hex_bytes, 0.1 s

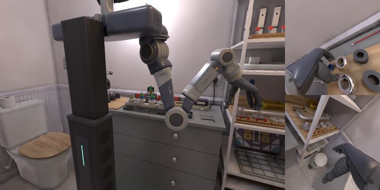R 424 200 604, -1 100 0, 100 1 2, 96, tips 15 -12 123, 21 106 124, 4 106 125, -13 107 122, -28 104 102. L -361 287 1451, 0 100 0, -17 0 -99, 52, tips 15 -13 124, 24 -80 125, 7 -80 125, -10 -40 66, -22 -39 60. Base. Camera 388, 0 24 97, 100 1 0

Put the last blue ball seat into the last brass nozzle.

8027FC7FE80080080000080080080080080080080080080080080080080080080073F7698387F47FD7AE770800800800800800800800800800800800800800800800800800800
